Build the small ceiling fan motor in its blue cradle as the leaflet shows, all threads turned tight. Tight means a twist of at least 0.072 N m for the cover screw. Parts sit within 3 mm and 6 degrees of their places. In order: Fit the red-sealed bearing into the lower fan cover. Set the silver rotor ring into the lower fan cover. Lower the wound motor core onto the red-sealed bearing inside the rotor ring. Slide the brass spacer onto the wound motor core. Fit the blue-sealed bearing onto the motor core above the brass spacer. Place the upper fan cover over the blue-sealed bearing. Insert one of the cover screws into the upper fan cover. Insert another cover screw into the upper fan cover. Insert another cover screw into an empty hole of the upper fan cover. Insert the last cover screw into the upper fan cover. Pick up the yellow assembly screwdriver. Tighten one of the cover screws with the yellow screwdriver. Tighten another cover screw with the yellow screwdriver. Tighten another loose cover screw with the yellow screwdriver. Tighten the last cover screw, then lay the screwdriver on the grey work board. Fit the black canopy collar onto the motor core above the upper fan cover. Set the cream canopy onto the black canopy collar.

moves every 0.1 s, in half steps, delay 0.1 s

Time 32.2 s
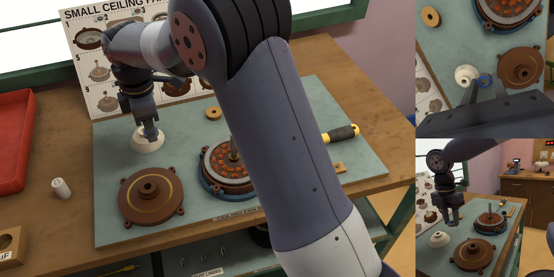C547 R462641383500600500530500405034e507540323

R601464475
R600466476
R600466476
R597468475
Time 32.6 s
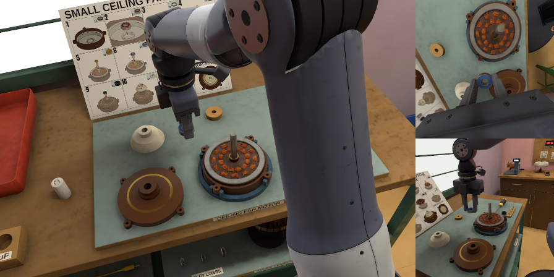C547 R484633377500600500530500404034e520532313

R596468478
R590472479
R562492484
R534510491
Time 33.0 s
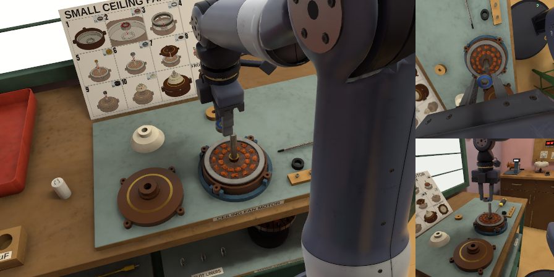C547 R502628372499600500530500404034e529527304

R515512498
hold
hold
hold
hold
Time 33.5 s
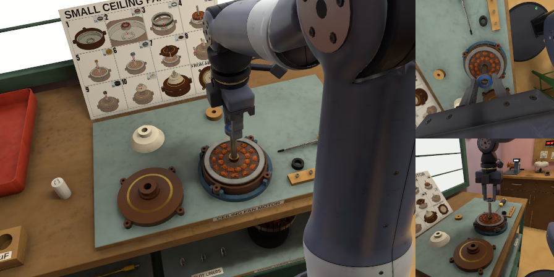C547 R503630372500600500530500404034e529527304

hold
hold
R500500500
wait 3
R502510499
R502520499
R503526501
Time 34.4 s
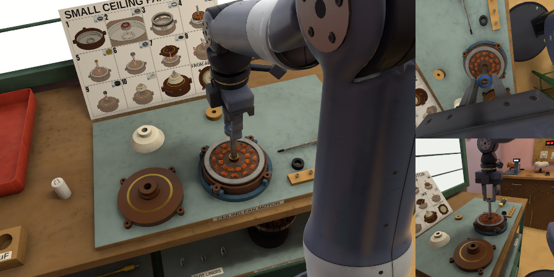C547 R503632372500600500530500404034e529528305

R503530501
R500544500
R500556500
R500554500
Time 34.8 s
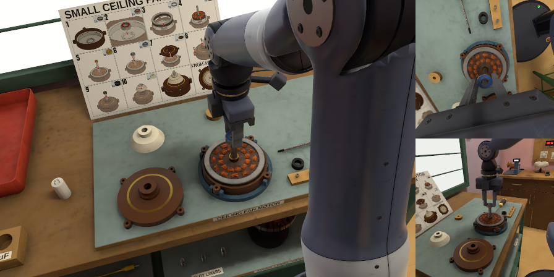C547 R504640372500600500530500404034e527530311

R502544499
R502534499
R500524500
R500512500
